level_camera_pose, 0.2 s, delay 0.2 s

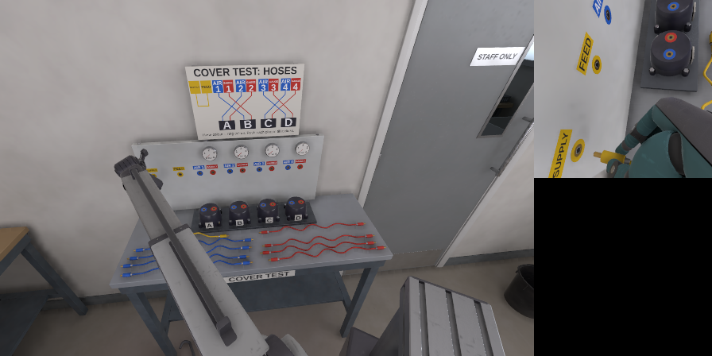R -516 623 843, -59 52 62, 70 70 9, 0, tips 18 41 121, 16 62 122, 7 31 72, -7 28 68, -17 29 62. Base. Head -64 35. Camera 1696, 0 58 82, 100 0 0
R371656461441552562570570509000t500500500i500500500m500500500r500500500l500500500 B500500500 E500500

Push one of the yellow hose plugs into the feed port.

R371655464439553559570571508000t502529483i506468486r499500497l502501503
